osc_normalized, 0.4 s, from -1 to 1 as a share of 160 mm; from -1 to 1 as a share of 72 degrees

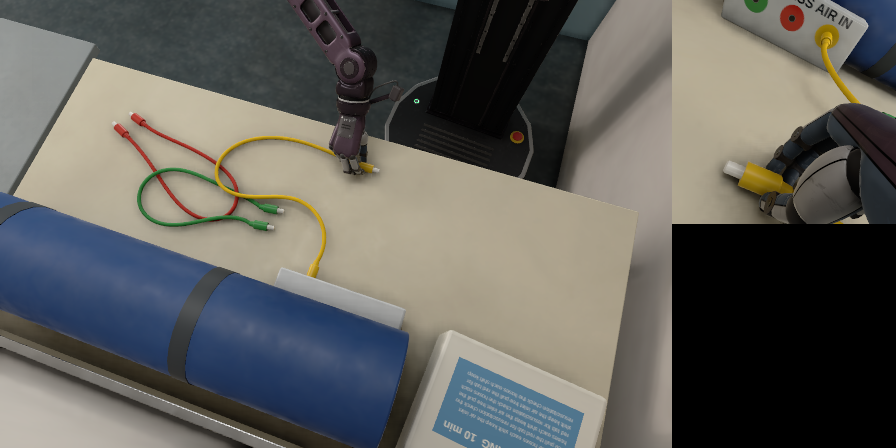R 492 -159 14, 7 27 -96, 100 -3 7, 11, tips 12 28 104, 20 52 105, 5 51 105, -8 33 51, -17 33 46. Base. Camera 872 6 898, -26 -17 -95, -41 91 -5

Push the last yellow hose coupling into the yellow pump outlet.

[0.002, 0.000, 0.334, 0.000, 0.000, 0.000, 1.00, 0.000, 0.000, 0.000, 0.000, 0.000, 0.000, 0.000, 0.000, 0.000, 0.001, 0.005, -0.022, -0.002, 0.007, -0.010, 0.000, 0.000, 0.000]
